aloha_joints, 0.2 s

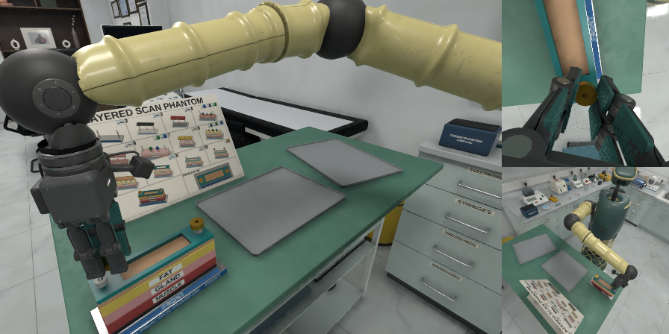R joints 108 0 76 78 -69 -80 -154, 732 261 153, 0 0 -100, -74 67 0, 22. Torso joints 626. Camera 404 385 431, 48 -75 -44, -85 -53 -2
[1.893, 0.002, 1.321, 1.363, -1.201, -1.402, -2.685, 0.19, 0.626]

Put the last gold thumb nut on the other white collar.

[1.890, -0.008, 1.319, 1.344, -1.200, -1.403, -2.692, 0.00, 0.626]
